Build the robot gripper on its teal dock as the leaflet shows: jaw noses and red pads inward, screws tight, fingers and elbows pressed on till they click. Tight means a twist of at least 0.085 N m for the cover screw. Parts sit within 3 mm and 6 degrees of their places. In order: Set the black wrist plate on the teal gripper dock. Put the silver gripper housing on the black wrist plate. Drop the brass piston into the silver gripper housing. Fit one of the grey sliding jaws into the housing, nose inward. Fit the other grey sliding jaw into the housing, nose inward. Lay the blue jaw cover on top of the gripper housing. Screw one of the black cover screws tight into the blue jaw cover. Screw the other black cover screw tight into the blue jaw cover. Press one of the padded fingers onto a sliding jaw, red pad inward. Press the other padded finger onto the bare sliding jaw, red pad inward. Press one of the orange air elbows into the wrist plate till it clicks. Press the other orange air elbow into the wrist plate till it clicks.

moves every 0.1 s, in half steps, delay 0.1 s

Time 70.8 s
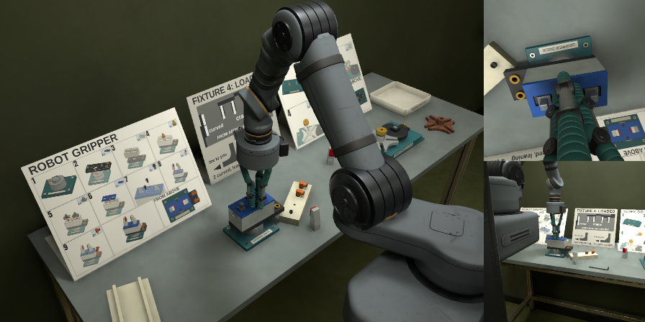C537 R513692462500600500472500404009e530570433

R500500500500452500510
R500500500500404500507
R500500500500390500500
R500500500500388500500
R500500500500388500500
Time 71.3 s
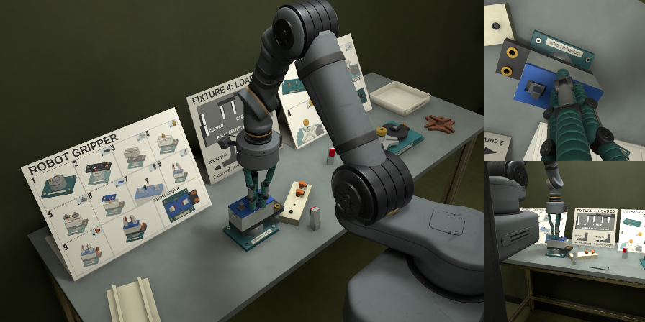C537 R513692462500600500548500412016e531569434

R500500500500390500500
R500500500500390500500
R500498500500388500500
R500498500500388500500
R500500500498390499500
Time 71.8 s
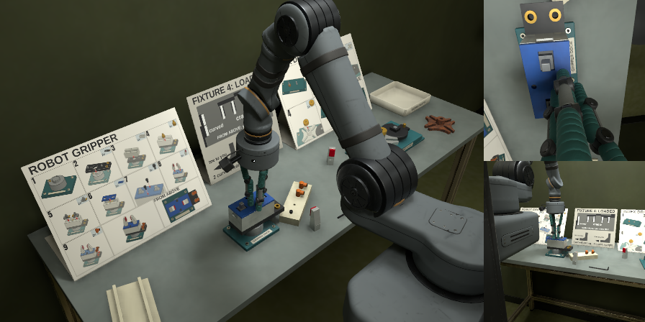C537 R513692462500600501599500490016e531568436

R500502500498390499500
R500500500500390500500
R501500498500388500500
R501500498500388500500
R500500500500390500500
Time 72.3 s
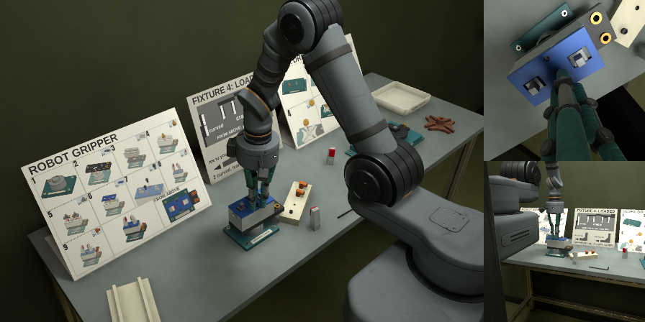C537 R513692462500600501547499588016e533568438

R499500502498390499500
R500500500498390499500
R500500500500388500500
R500500500500390500500
R500500500500390500500
